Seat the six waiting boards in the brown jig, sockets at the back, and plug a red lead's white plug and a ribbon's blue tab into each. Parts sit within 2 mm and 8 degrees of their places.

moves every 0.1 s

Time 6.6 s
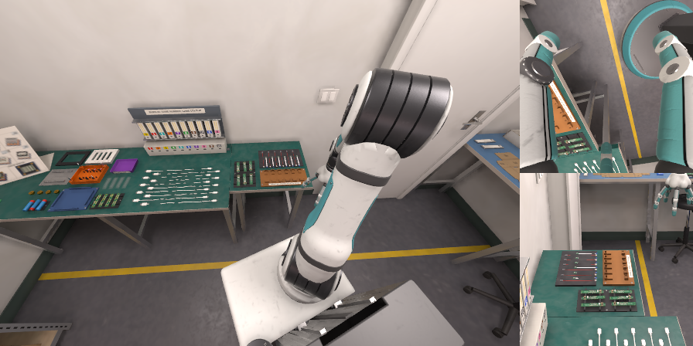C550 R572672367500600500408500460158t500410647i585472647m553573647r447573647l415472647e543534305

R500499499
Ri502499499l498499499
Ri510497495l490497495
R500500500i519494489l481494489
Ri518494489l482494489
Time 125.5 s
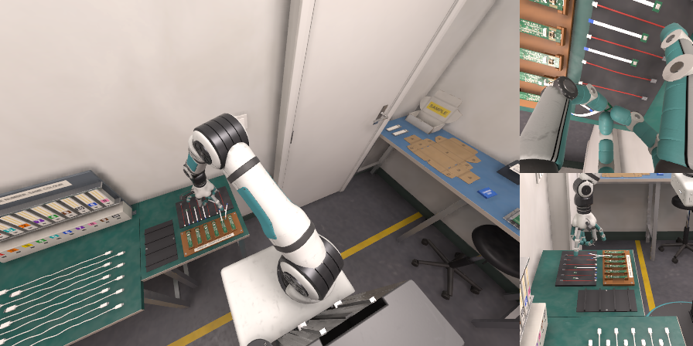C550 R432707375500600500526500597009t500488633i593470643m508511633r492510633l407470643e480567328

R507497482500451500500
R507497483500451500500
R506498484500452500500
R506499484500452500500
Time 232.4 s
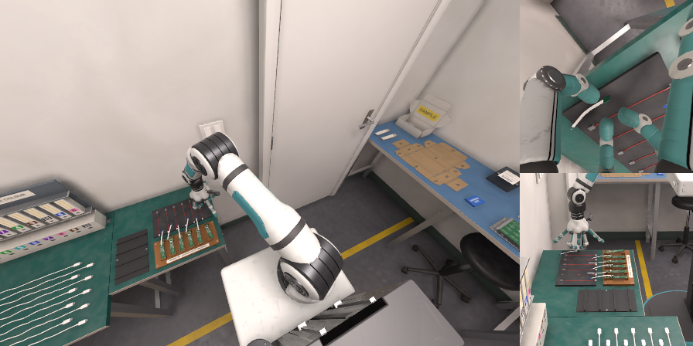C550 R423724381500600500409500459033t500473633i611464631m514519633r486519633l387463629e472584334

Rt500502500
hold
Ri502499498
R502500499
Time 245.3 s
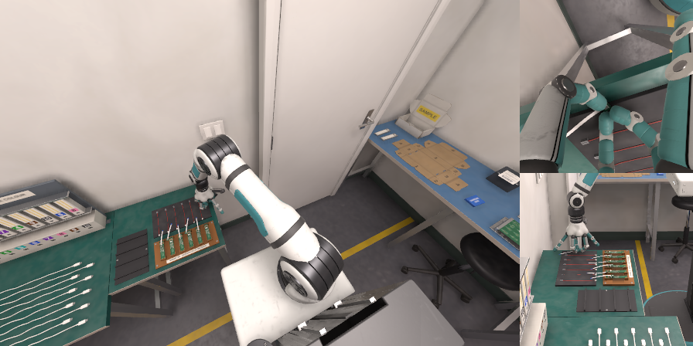C550 R426730383496600497422495438009t500486633i604467637m507510633r493510633l396466637e473589338

Ri496501502
Ri498500502
Ri497501502l501500501
Ri496501503
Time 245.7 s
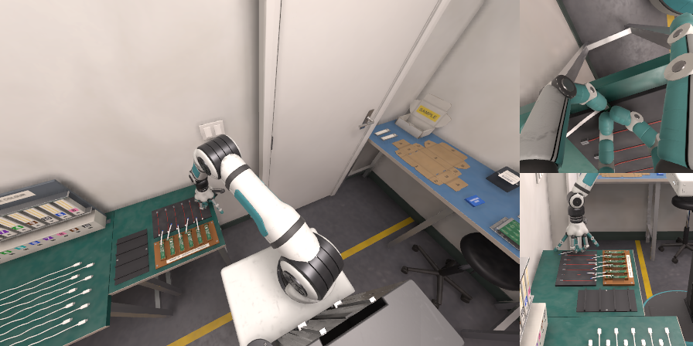C550 R426730383496600497422495438009t500487633i601467639m507510633r493510633l397467638e473589338

R501496500i497501502
R501492499
R502483498
R503473496
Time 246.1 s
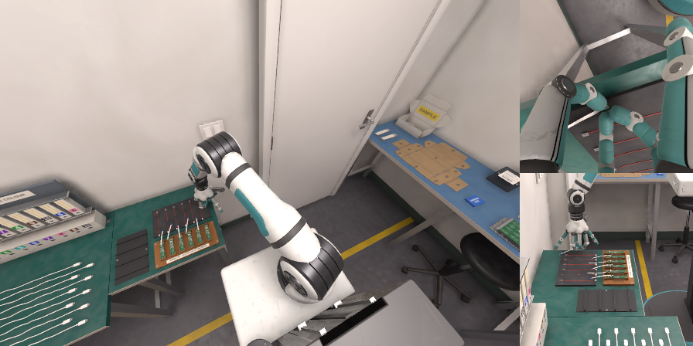C550 R426727382496600497422495438009t500487633i598468641m507510633r493510633l398467639e474586337

R503468492
R503468487500502500500
R504477476500505499500
R505489462501508499500
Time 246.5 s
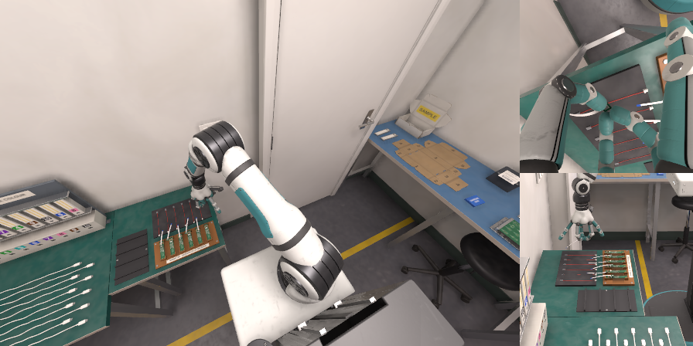C550 R427714374496600498419496442009t500487633i598468641m507510633r493510633l398467638e477574331

R506497455501510498500
R506499454501510498500
R506500454501510498500
R506500454500510498500
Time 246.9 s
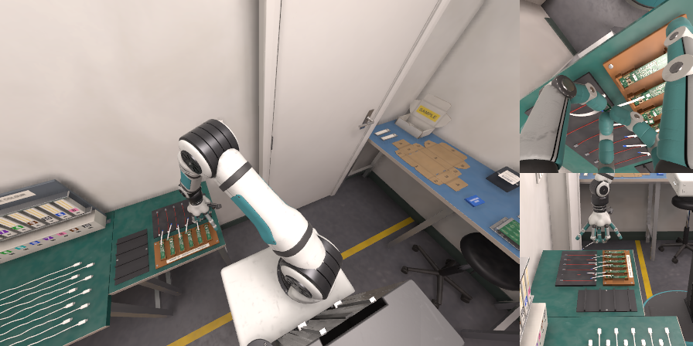C550 R429714354499600500410499456009t500487633i598468641m507510633r493510633l398467638e475566322

R505499468500507499500
R503499487
hold
hold
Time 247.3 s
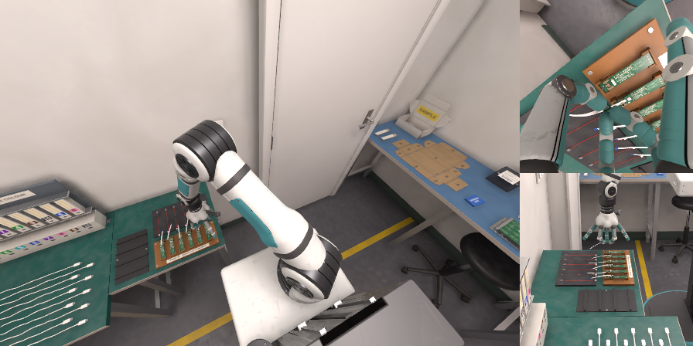C550 R430714348500600500409500459009t500487633i598468641m507510633r493510633l398467638e474564318

R501499500t500504496i499500500
hold
Rt500504497i498501501
Ri497501502
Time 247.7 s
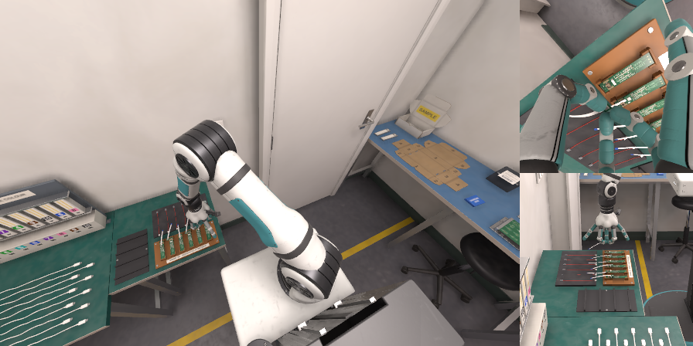C550 R430714348500600500409500459010t500487632i596469642m507510633r493510633l398467638e474564318

hold
hold
hold
hold
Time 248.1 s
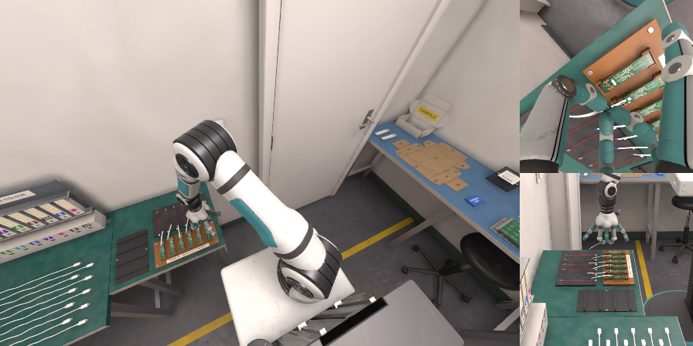C550 R430714348500600500409500459010t500487632i594469643m507510633r493510633l398467638e474564318

hold
hold
R501500499
R502507497
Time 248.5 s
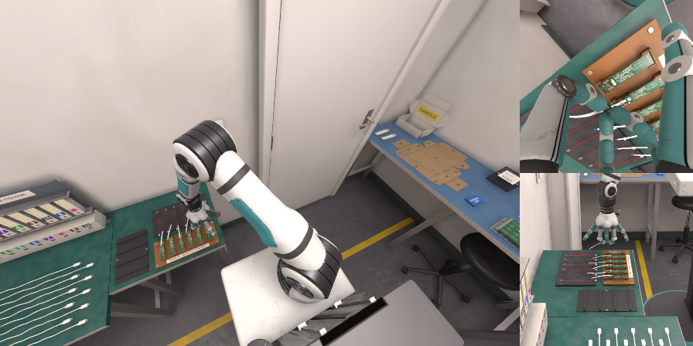C550 R430715348500600500409500459010t500487632i594469643m507510633r493510633l398467638e474564318

R503514494
R503516493
R503515493
R504513493
